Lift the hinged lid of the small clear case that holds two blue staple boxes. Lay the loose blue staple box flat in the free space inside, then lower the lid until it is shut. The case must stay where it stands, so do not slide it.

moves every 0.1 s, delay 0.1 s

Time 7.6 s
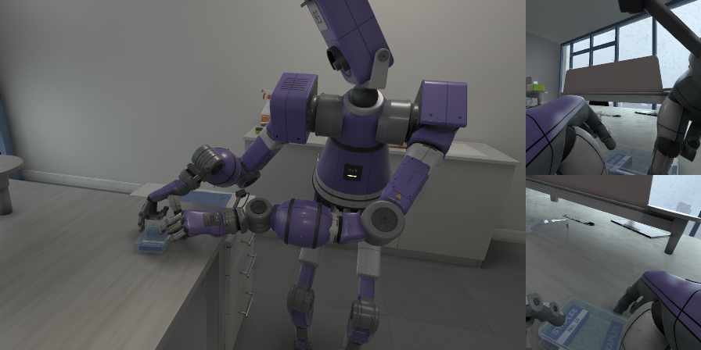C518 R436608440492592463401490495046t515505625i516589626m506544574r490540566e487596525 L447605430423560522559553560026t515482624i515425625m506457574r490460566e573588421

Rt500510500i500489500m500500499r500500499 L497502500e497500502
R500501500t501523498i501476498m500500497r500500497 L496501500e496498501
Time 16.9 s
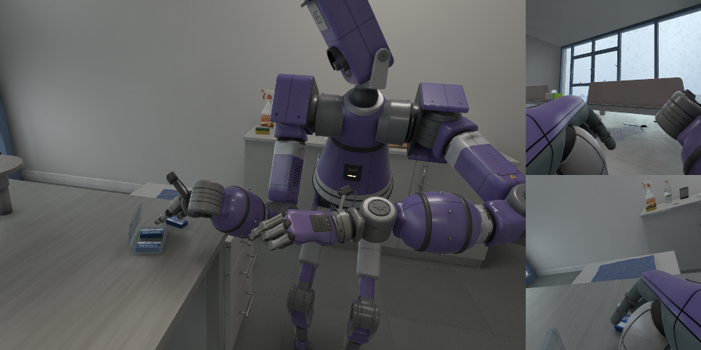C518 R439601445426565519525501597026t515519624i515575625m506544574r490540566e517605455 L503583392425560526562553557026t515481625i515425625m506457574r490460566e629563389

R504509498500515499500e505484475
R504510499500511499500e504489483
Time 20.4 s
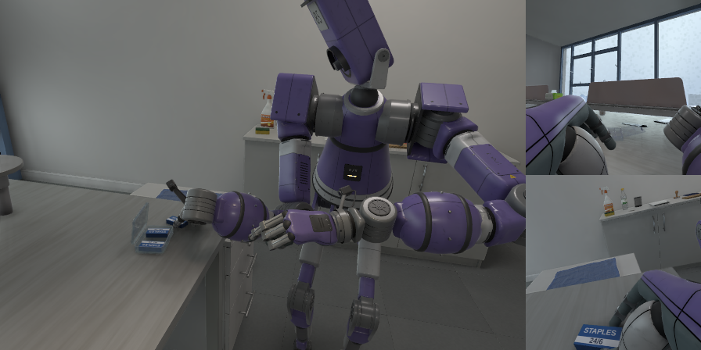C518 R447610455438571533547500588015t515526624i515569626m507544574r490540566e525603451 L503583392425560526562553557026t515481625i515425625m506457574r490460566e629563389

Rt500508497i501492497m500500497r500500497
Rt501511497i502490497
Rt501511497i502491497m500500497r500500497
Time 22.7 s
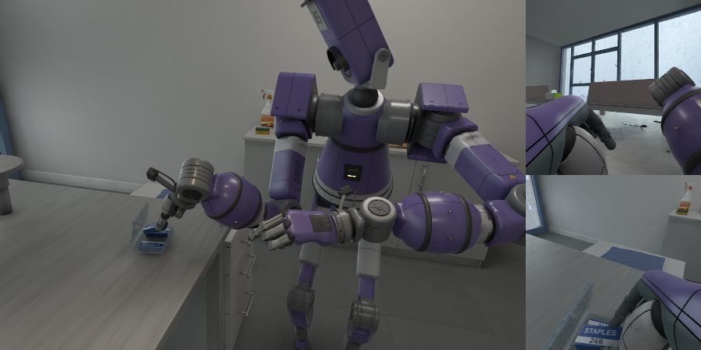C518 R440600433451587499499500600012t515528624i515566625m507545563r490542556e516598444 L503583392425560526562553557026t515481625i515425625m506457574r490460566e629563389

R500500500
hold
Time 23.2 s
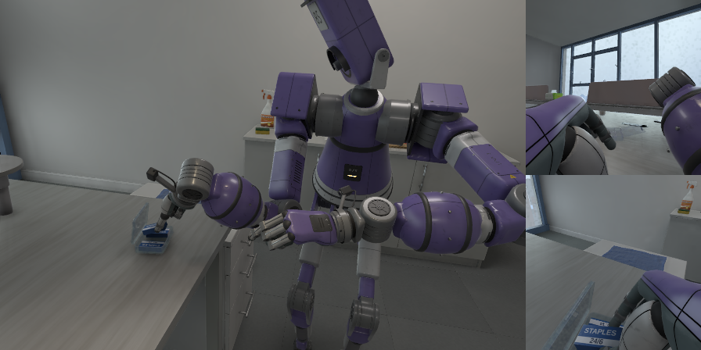C518 R440600433451587499498500600012t515528624i515566625m507545563r490542556e516598444 L503583392425560526562553557026t515481625i515425625m506457574r490460566e629563389

R499504498502502500500
R498506498502503500500
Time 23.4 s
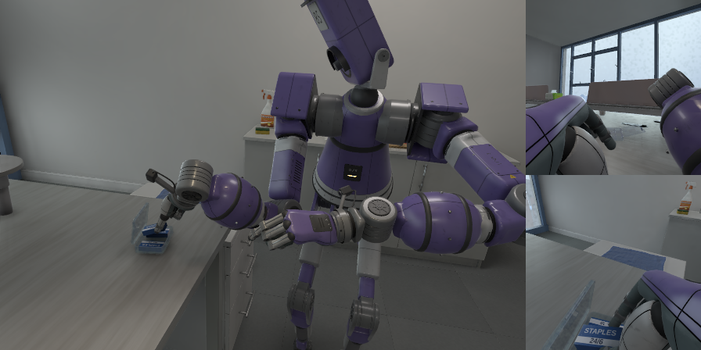C518 R439601433451587500499499600012t515528624i515566625m507545563r490542556e516598444 L503583392425560526562553557026t515481625i515425625m506457574r490460566e629563389

R499508498
R500508499
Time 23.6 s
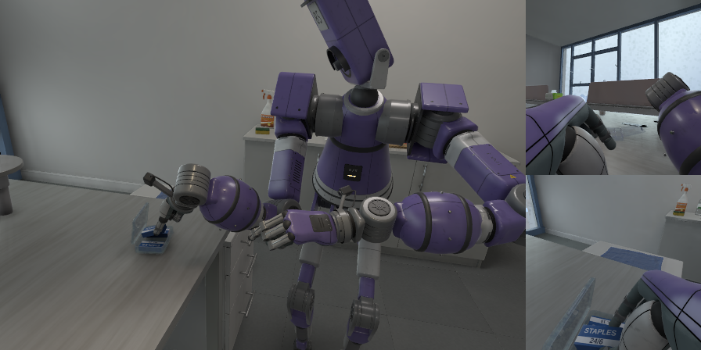C518 R439602433451587503501498600012t515528624i515566625m507545563r490542556e515598444 L503583392425560526562553557026t515481625i515425625m506457574r490460566e629563389

R500508500e499504505
R500507500e498504506
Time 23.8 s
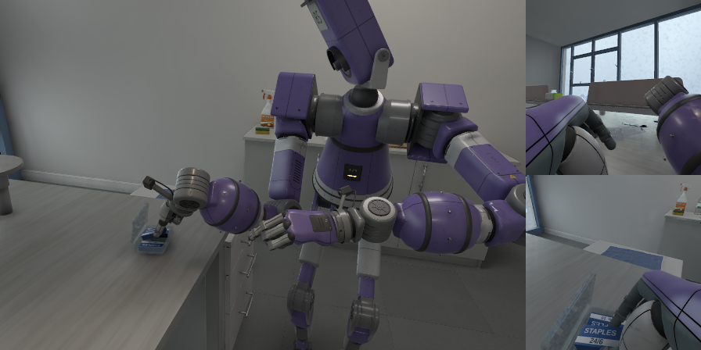C518 R439604432451587502501498600012t515528624i515566625m507545563r490542556e516598444 L503583392425560526562553557026t515481625i515425625m506457574r490460566e629563389

R500506500
Rt501509498i501492498r500501500
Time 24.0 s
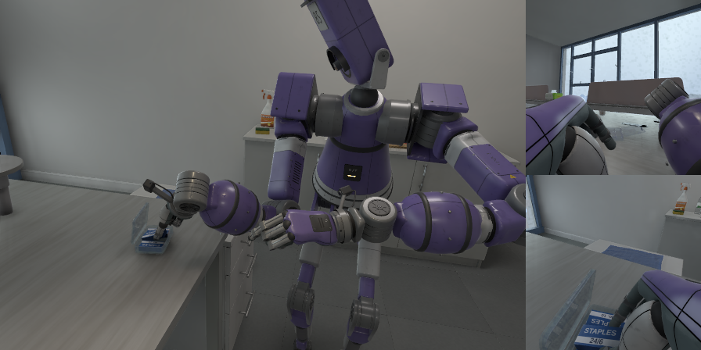C518 R439605433451587503501498600012t515528624i515566625m507545563r490542556e515599446 L503583392425560526562553557026t515481625i515425625m506457574r490460566e629563389

R500502500t500503499i500497499
R500501500t500499500i500501500r500499500
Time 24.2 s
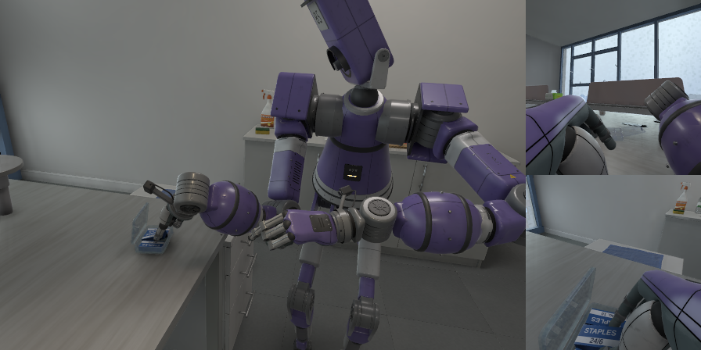C518 R439606433451587502501498600012t515528624i515566625m507545563r490543556e515599446 L503583392425560526562553557026t515481625i515425625m506457574r490460566e629563389

Rt500498500i500501500r500499500
Rt500498500i501501500
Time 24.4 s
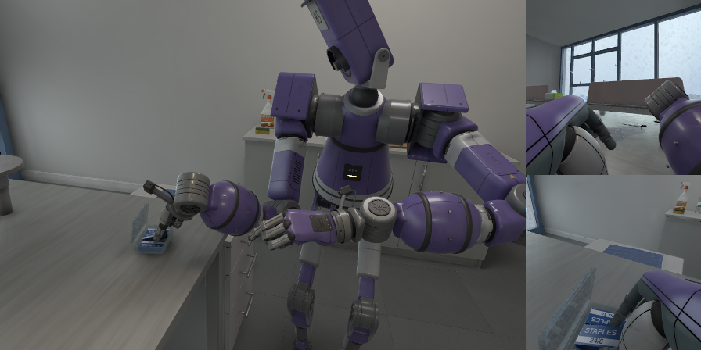C518 R439606433451587502501498600014t516527624i515568625m507545563r490542556e515599446 L503583392425560526562553557026t515481625i515425625m506457574r490460566e629563389

Rt499497500i500502500
Rt499496500i500503500
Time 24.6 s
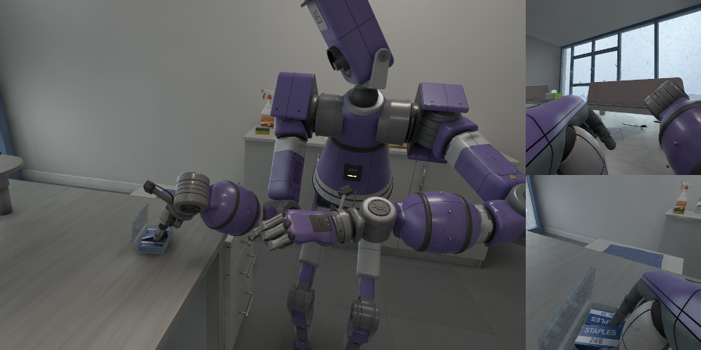C518 R439606433451587502501498600015t516527624i515569625m507545563r490542556e515599446 L503583392425560526562553557026t515481625i515425625m506457574r490460566e629563389

Rt499495500
Ri500501500
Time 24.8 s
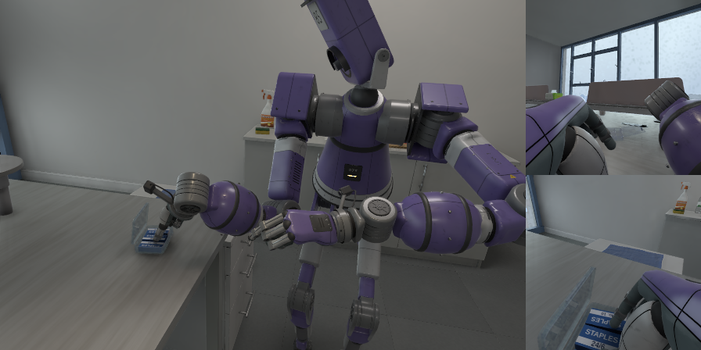C518 R439606433451587502501498600018t516525624i515570625m507545563r490542556e515599446 L503583392425560526562553557026t515481625i515425625m506457574r490460566e629563389

hold
Rt499497500
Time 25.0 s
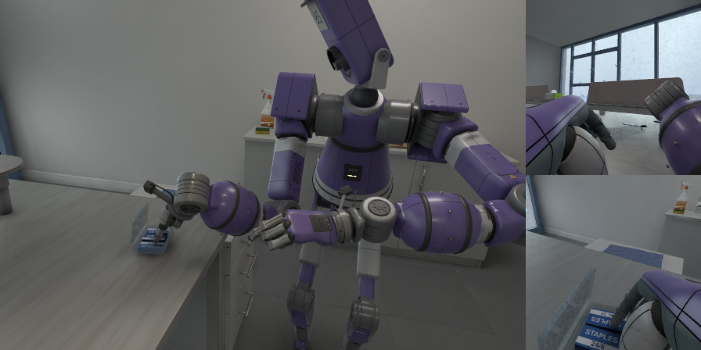C518 R439606433451587502501498600020t516523624i515571625m507545563r490542556e515599446 L503583392425560526562553557026t515481625i515425625m506457574r490460566e629563389

hold
Rt499498501
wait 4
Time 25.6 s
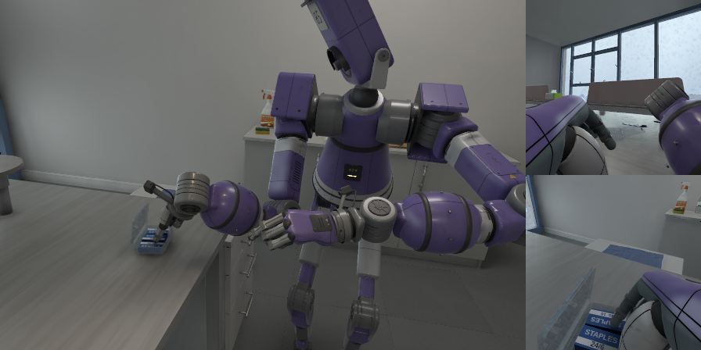C518 R439606433451587502501498600020t515522624i515571625m507545563r490542556e515599446 L503583392425560526562553557026t515481625i515425625m506457574r490460566e629563389

R500497500t499499500
R501493500t499496500i500502500m500500502r500500501
R503487501499502499500t499491500i500508500m500499506r500499505e504493489
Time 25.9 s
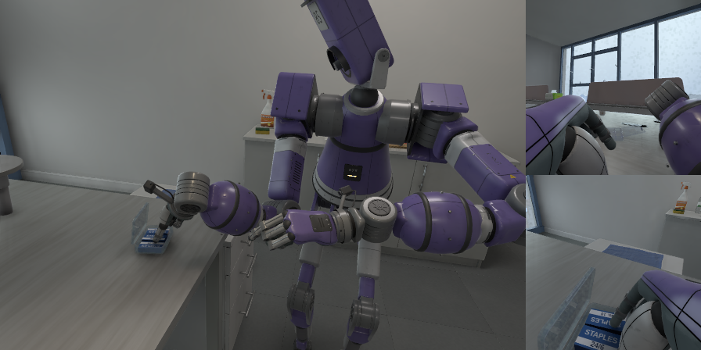C518 R439606433451587502501498600021t515522625i515571625m507545563r490542556e515599446 L503583392425560526562553557026t515481625i515425625m506457574r490460566e629563389

R505483502498503497500t500487500i500514500r500498506e507487482
R506482504496506494500t500484500i500517500m500500506r500498506e507481476
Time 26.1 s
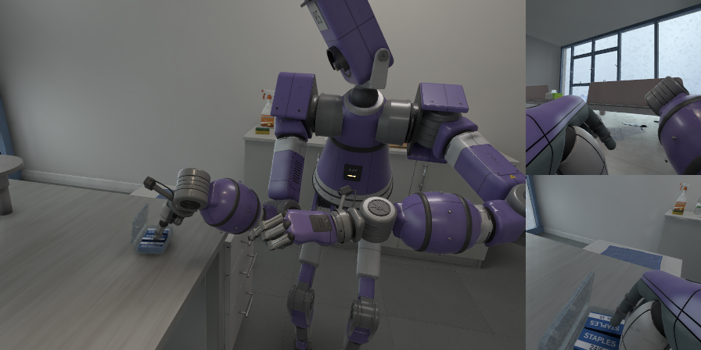C518 R439604433451587502502498600023t515520625i515572625m507545564r490542557e516598444 L503583392425560526562553557026t515481625i515425625m506457574r490460566e629563389

R505484506494508491500t501483500i500518500m499500506r500500505e504475472
R504487507493510489500t500482500i500517500e501470471
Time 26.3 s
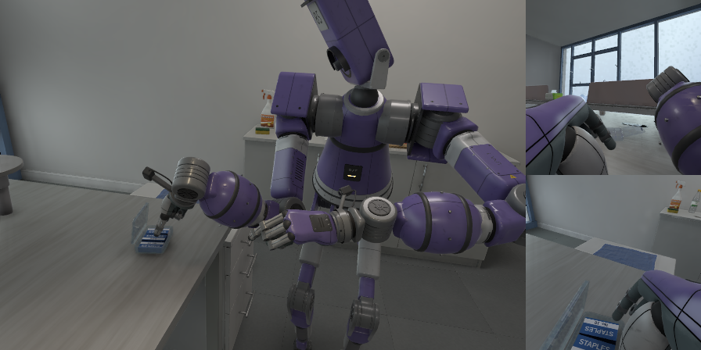C518 R441600433454589502504500600036t514512625i515581625m507544568r490540561e517594439 L503583392425560526562553557026t515481625i515425625m506457574r490460566e629563389

R503488509493511488500i500512499e497467472
R501488510493511488500m500500501r500500501e493465474
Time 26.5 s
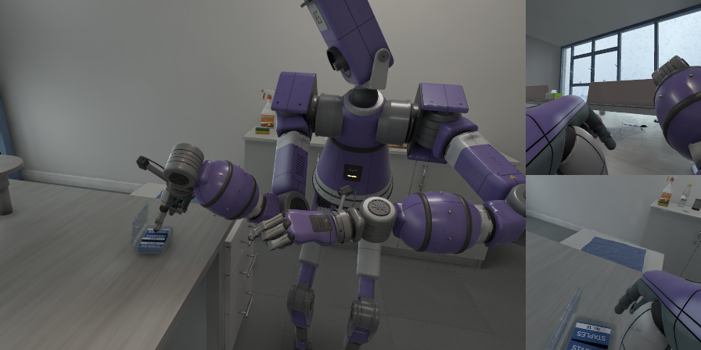C518 R442596435463593499514506599057t515498625i515597626m506544573r490540565e518588433 L503583392425560526562553557026t515481625i515425625m506457574r490460566e629563389

R500487510492511488500e489463476
R498488511492511488500e484461479
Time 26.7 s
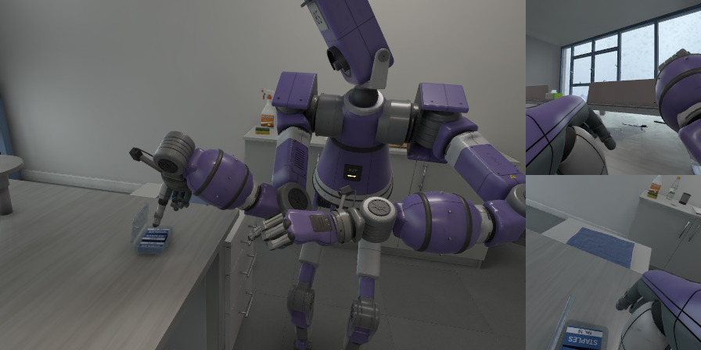C518 R443594437472596497522510597065t514492624i515600626m506544574r490541565e516580427 L503583392425560526562553557026t515481625i515425625m506457574r490460566e629563389

R497489512493511488500e481461483
R495489512493511488500e477460486
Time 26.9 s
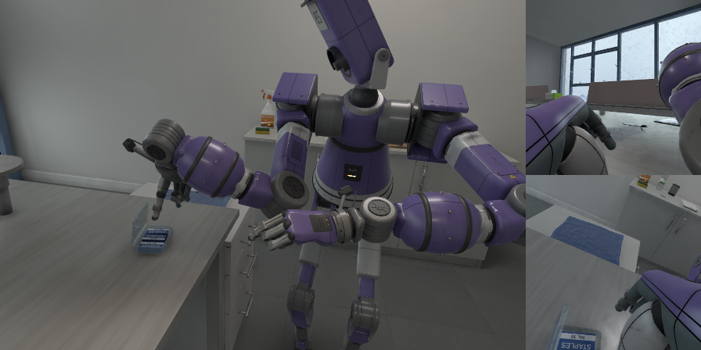C518 R443592439478597493529513595065t514491624i515598626m506544574r490540566e513572422 L503583392425560526562553557026t515481625i515425625m506457574r490460566e629563389

R495489512492511487500e474459490
R494490512492511487500e473459494
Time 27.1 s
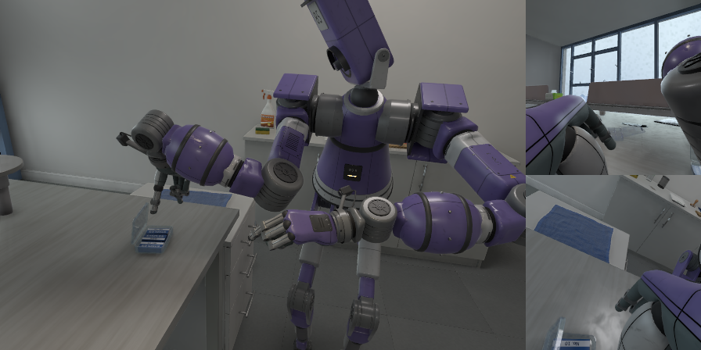C518 R443589442488599488540516590065t514491624i515598626m506544574r490540566e509563419 L503583392425560526562553557026t515481625i515425625m506457574r490460566e629563389

R493490513492511488500e469460499
R492492513492511488500e469462503
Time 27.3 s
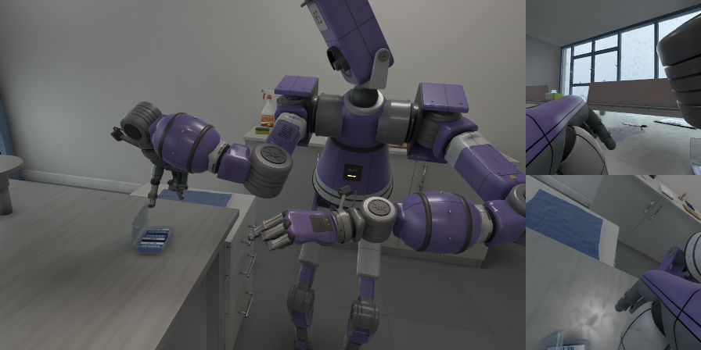C518 R442587443495599484547517587065t514491624i515598626m506544574r490540566e502554418 L503583392425560526562553557026t515481625i515425625m506457574r490460566e629563389

R492493513492511488500e468461507
R491494514492510488500e467462512
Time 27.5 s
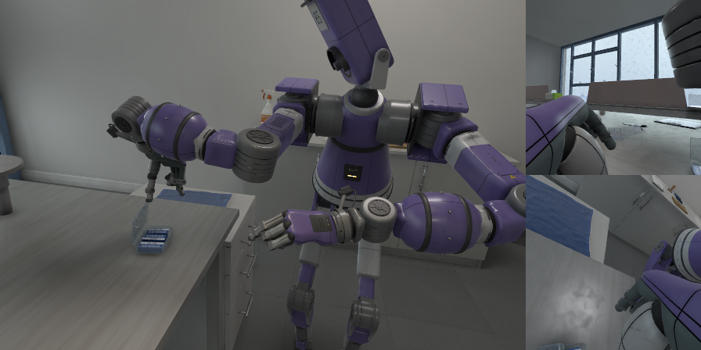C518 R440585447504597476558517580065t514491624i515598626m506544574r490540566e495546418 L503583392425560526562553557026t515481625i515425625m506457574r490460566e629563389

R491495514492511488500e465465517
R491497514492511488500e463467522
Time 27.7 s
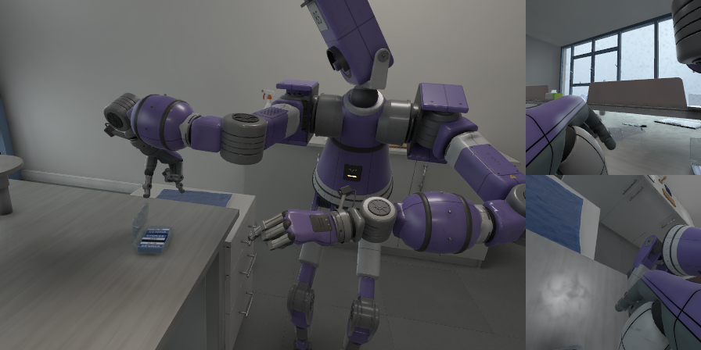C518 R439584449511595470565516574065t514491624i515598626m506544574r490540566e488538421 L503583392425560526562553557026t515481625i515425625m506457574r490460566e629563389

R491500514492511488500e464471526
R491502515492511488500e465473530
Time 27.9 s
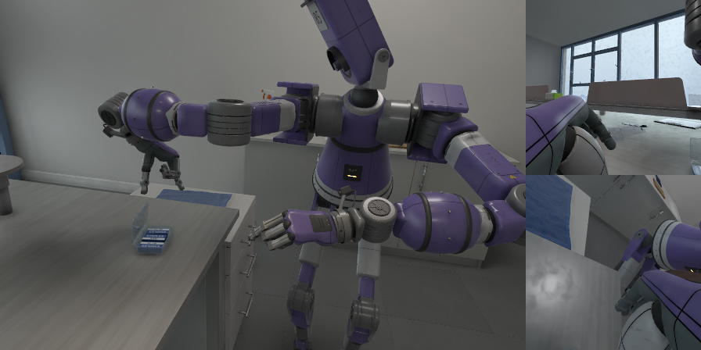C518 R437583452517591463573514567065t514491624i515598626m506544574r490540566e481531425 L503583392425560526562553557026t515481625i515425625m506457574r490460566e629563389

R492505514492511488500e466478533 Le500500500
R493509512492511488500e467484536
